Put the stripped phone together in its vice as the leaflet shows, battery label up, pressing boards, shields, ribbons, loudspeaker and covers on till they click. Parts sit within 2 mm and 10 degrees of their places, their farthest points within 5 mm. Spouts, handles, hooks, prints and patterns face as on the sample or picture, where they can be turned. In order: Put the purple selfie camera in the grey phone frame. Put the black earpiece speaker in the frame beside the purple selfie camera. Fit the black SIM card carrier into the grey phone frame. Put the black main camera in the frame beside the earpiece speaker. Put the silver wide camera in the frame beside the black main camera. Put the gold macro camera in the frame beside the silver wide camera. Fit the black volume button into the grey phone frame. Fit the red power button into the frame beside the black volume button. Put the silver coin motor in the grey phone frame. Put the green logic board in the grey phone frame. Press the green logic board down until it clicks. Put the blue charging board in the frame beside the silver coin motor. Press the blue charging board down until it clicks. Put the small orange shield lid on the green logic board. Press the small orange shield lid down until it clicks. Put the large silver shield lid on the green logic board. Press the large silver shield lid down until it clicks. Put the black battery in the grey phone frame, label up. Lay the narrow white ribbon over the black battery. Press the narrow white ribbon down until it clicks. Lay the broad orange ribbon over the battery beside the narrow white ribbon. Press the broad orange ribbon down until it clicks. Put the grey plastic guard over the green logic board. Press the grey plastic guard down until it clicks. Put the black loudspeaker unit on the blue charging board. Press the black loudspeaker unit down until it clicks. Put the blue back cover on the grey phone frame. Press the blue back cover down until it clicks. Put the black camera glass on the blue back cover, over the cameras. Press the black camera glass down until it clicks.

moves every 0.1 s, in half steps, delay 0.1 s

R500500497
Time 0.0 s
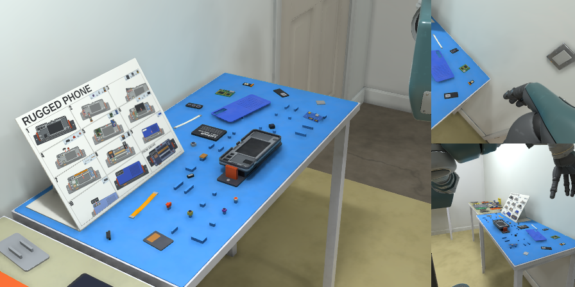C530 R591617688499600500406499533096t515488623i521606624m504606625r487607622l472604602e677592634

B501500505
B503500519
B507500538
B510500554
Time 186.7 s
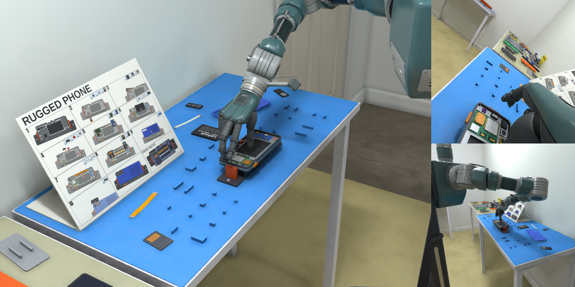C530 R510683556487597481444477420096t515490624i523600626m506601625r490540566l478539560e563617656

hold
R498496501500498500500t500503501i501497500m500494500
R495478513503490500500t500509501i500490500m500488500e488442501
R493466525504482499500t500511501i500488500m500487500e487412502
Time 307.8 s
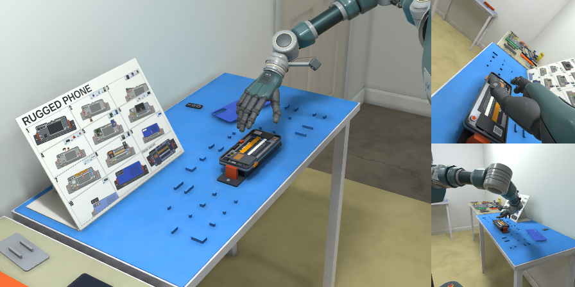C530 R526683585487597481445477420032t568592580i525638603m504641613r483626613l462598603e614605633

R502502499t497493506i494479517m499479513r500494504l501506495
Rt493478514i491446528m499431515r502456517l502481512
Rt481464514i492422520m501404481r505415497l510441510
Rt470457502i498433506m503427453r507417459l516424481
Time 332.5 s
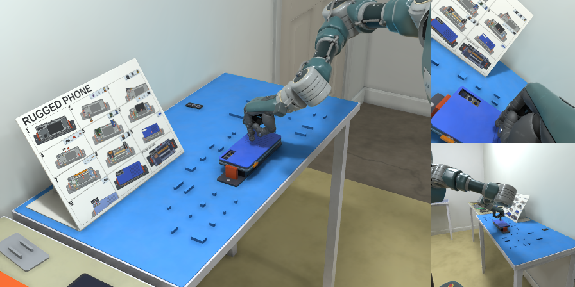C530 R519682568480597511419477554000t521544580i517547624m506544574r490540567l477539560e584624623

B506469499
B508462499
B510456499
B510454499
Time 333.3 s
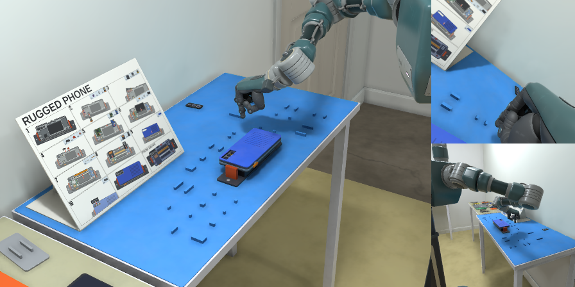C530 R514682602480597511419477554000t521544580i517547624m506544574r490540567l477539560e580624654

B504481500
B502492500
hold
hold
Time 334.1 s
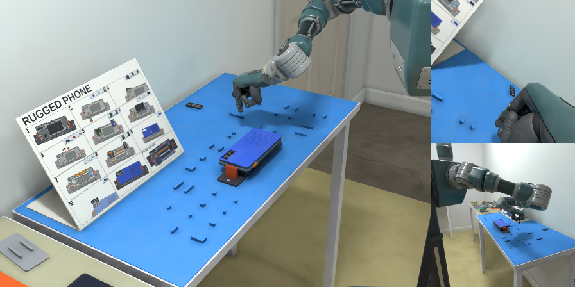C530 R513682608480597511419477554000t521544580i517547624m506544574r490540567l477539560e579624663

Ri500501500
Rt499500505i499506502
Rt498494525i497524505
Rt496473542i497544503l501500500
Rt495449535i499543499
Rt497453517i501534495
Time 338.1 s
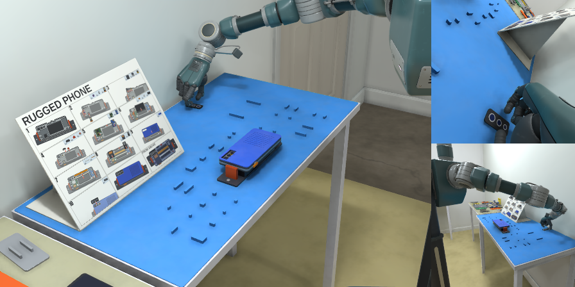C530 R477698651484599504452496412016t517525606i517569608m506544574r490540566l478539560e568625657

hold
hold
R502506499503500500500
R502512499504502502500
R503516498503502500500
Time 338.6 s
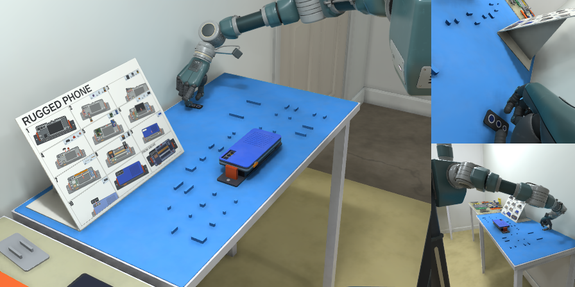C530 R477698651484599504452496412016t517525606i517569608m506544574r490540566l478539560e569625657

R503514498
R500508497
hold
hold
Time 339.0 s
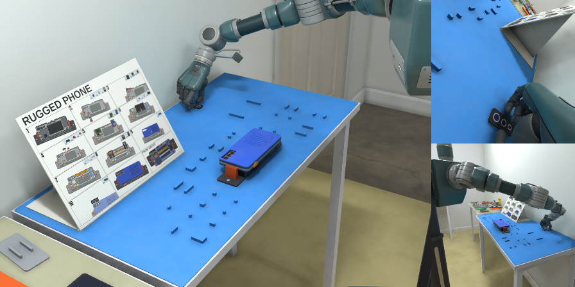C530 R477701650484599505452497412016t517525606i517569608m506544574r490540566l478539560e568626657

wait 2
Rt501504500i501495500
hold
Rt501504500i501495500
Ri500495500
Rt500498500i500499499
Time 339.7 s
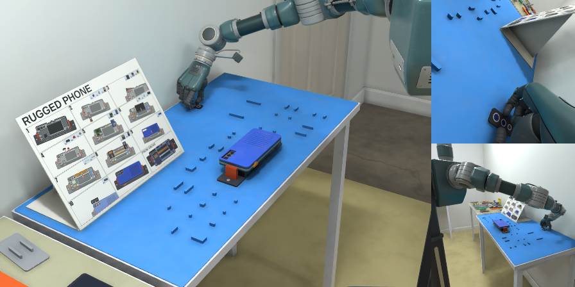C530 R477701650484599505452497412010t518529606i518564608m506544574r490540566l478539560e568626657

Rt500501499i501496498m500500499r500500499l501500499
Rt500506497i501493496m500500497r500500497l501500497
Rt500508497i501492496
Rm500500497r500500497l501500497
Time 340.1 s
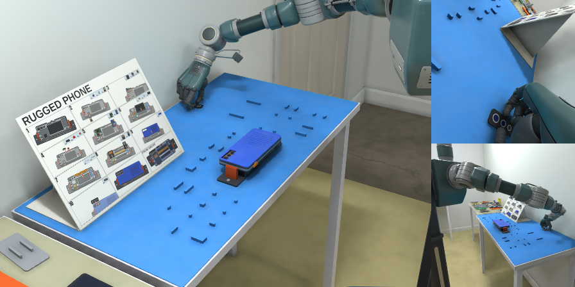C530 R477701650484599506452497413011t518528606i518563608m506544573r490540564l479539559e568626657

Rt501509496i502489496m500500497r500500497
Rm500500497l500500498
Rm500500497r500500497l500500498
hold
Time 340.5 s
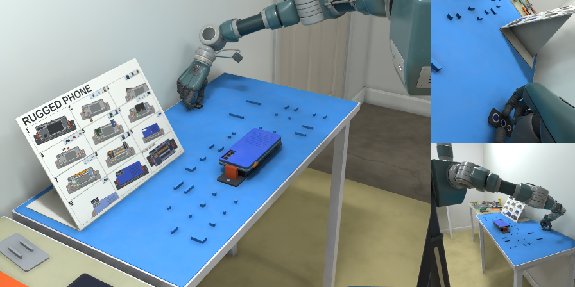C530 R477701650484599506452497412010t518529607i518563608m506544569r490540561l479540555e568626657

R502486496t500509496i502489494m500500497r500501497l500501498e500488507
R504460495e510472517
R505432487498504501500m500500497l500501498e524460527
R510416473498510501500e533452533
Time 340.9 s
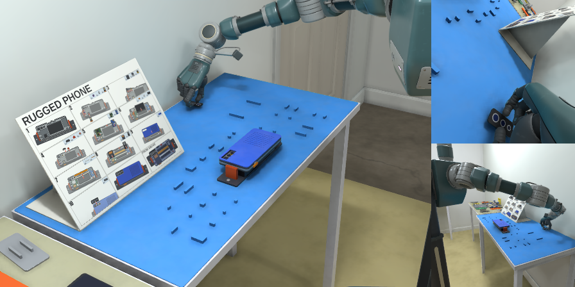C530 R477697650484599506452497412010t518529607i518563608m506544566r490541558l478540553e569623658

R515426452500522500500m500501498r500501499l500501498e543454533
R523454428499538498500e545462529
R525482414499544498500e535468522
R523494418498542501500r499501499
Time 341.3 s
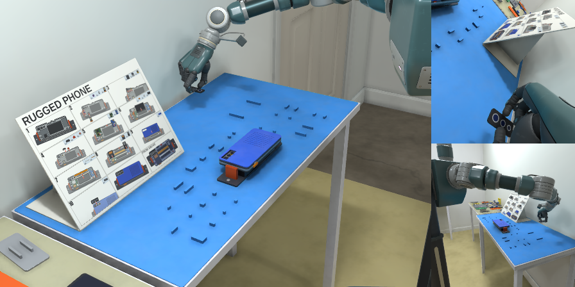C530 R480683641485599508438497421011t518529607i518563608m506545563r490542557l478542551e578614665

R520498425498540501500
R521500426499540498500
R521500426499540498500
R521500426500540500500
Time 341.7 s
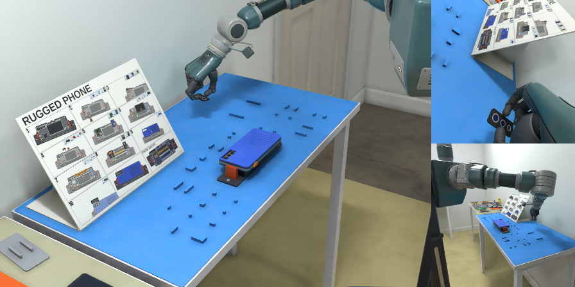C530 R484682625488599511418497443011t518529607i518563608m506545563r490543556l478542551e580610667

R524500419500544500500
R523500408500552500500
R526500401500556500500
R526498398500556500500
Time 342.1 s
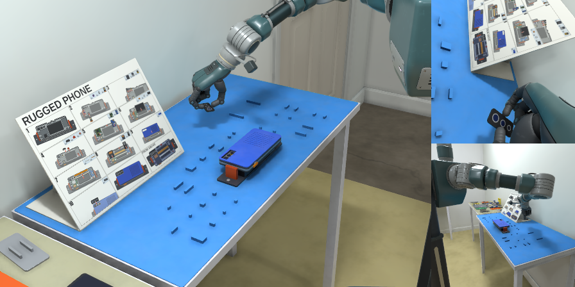C530 R489682608493599513404497471011t518529607i518563608m506545563r490543556l478542551e575614664

R527498400500556500500
R527498400501556502500
R529500399500556500500
R529500399502556499500
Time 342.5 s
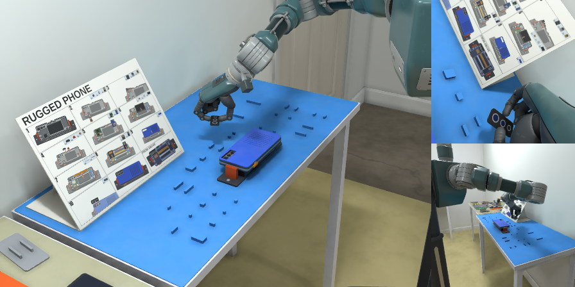C530 R495681587498599514401496511011t518529607i518563608m506545563r490543556l478542551e559623651

R527504400502554499500
R527510403502550499500e440544381
R522524421502538499500e460536401
R518536443502520499500
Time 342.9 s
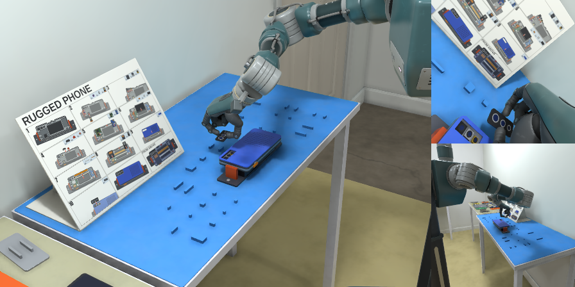C530 R501682566503599513413497548011t518529607i518563608m506545563r490543556l478542551e544633628

R511532470
R505516489500502500500
hold
hold
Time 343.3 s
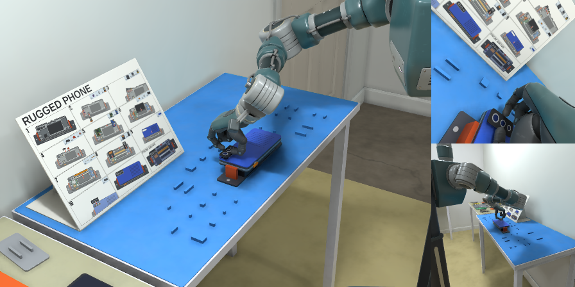C530 R503687558505599513418497557011t518529607i518563608m506545563r490543556l478542551e542638619

R503502500
R504504502
R504506502499500498500
R502508499
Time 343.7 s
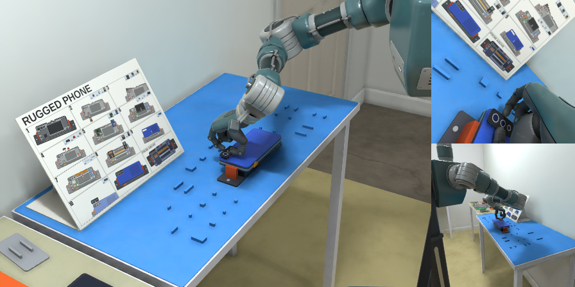C530 R503688559505599513418497557011t518529607i518563608m506545563r490543556l478542551e542638619

hold
R502506499
hold
hold
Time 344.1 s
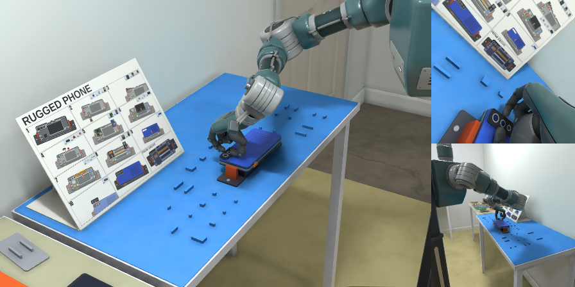C530 R503689559506599512418498557011t518529607i518563608m506545563r490543556l478542551e542639619

hold
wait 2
R502504499
hold
hold
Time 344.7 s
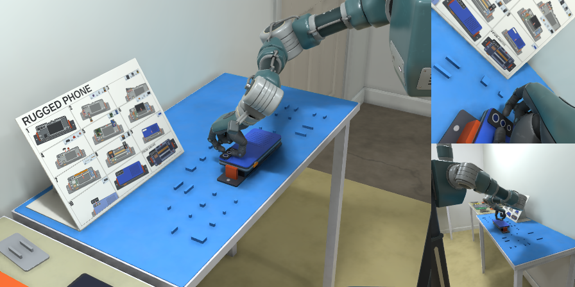C530 R503689559506599512418498557011t518529607i518563608m506545563r490543556l478542551e542639619

Rt500507496i501492496
Rt500502499i500497499
Rt500499500i500501500
Rt500498500i500501500
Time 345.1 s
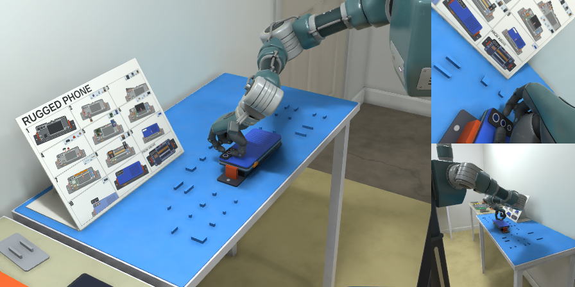C530 R503689559506599512418498557011t518529607i518564609m506545563r490543556l478542551e542639619

Rt500497500i500502500
Rt500497500i500503500
Rt500499500i500503499m500499504r500498503l500499501
Rm500500506r500498506l501498505
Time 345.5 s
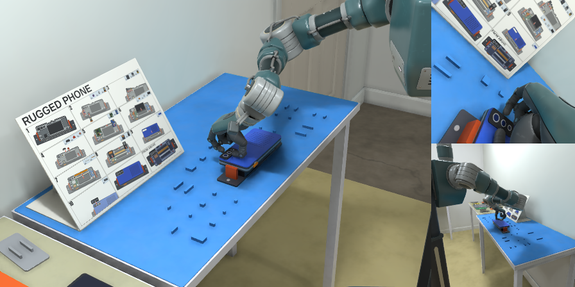C530 R503689559506599512418498557014t518526607i518566609m506545563r490543556l478542551e542639619

R502498499m500500506r500498506l500499504
R503484498501498504500t499501500m500500506r500500503l501499506
R505470497500498510500m500499505r500500502
R509468496499498520500r500500502l501499504
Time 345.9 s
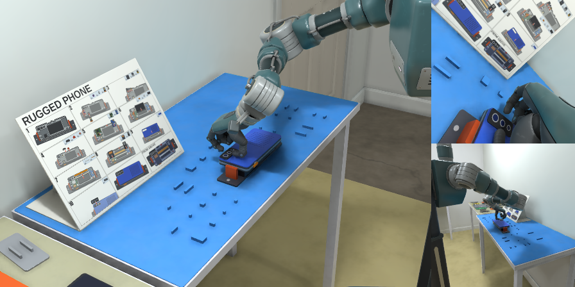C530 R503688559505599512417497556015t518526607i518568608m506544570r490540562l478540556e542638620

R509476496498498528500r500500502l500500502
R510484498499498530500m500500501r500500502l500500501
R509488496500498527500r500500502e500494503
R507494495500500517500
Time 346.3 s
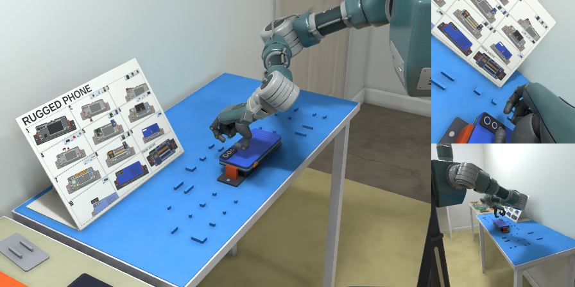C530 R504682558487599511418483555014t517527607i518568608m506543574r490540565l478539559e543638621

R503498498
hold
hold
Rt504502501i499503502m500500501
Rt525514502i499521509m499499515r500499505l500500501
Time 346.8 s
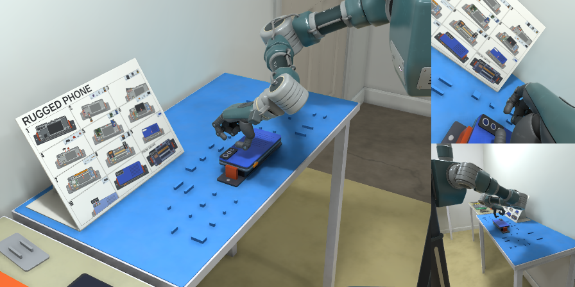C530 R505681558480597511420477555014t517527607i518568608m506544574r490540566l478539559e543637621

Rt543532495i501548506m498529545r499509535l499500516
Rt543549482i504564490m498582543r494551554l493522540
Rt521555470i508550481m499601512r493595530l483565536
Rt495548469i509525484m500573484r494587498l482579507
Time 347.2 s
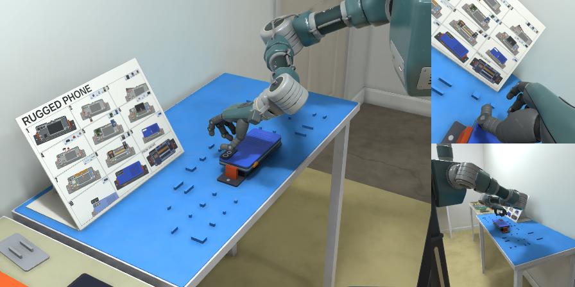C530 R505681558480597511420477555025t561556604i518617615m504575623r489552605l478541581e543637621

Rt487529481i506508492m501529483l487553488
Rt492511492i501499501m500506495r500513490
Rt497494506i494477519m499479513r501494504l499501499
Rt495478513i491445530m499432515r502455517l502482511
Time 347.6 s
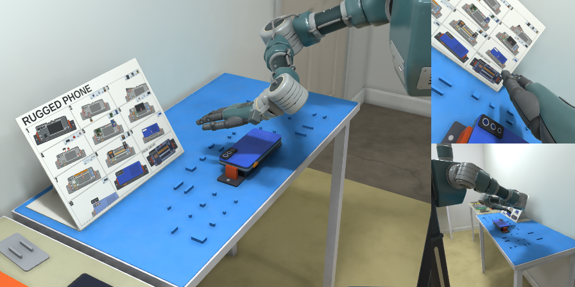C530 R505681558480597511420477555026t558603574i526642599m504648608r483638604l459617591e543637621

Rt485464513i493419521m501405482r505414496l512440507
Rt472457503i497435507m503426454r506418459l517427478
Rt473463495i501459496m502468454r506454451l513448461
Rt481477495i501486497l508483467
